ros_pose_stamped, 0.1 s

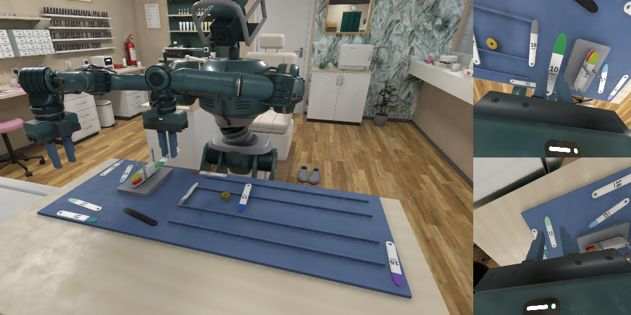R 577 -311 126, -1 0 -100, -99 14 1, 30. L 456 -64 129, 0 1 -100, -1 -100 -1, 17. Base. Camera 1073 310 442, -87 -25 -43, -27 96 0
right_pose: {position: {x: 0.5770, y: -0.3110, z: 0.1259}, orientation: {x: 0.655, y: -0.756, z: -0.003, w: 0.003}}
right_gripper: {position: 0.0300}
left_pose: {position: {x: 0.4561, y: -0.0638, z: 0.1286}, orientation: {x: -1.000, y: 0.007, z: 0.002, w: 0.003}}
left_gripper: {position: 0.0170}
base: {forward: 0.0000, left: 0.0000, turn_left: 0.000}

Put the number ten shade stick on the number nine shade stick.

right_pose: {position: {x: 0.5770, y: -0.3111, z: 0.1261}, orientation: {x: 0.654, y: -0.756, z: -0.003, w: 0.003}}
left_pose: {position: {x: 0.4423, y: -0.1239, z: 0.1295}, orientation: {x: -1.000, y: 0.007, z: 0.000, w: 0.001}}
left_gripper: {position: 0.0000}
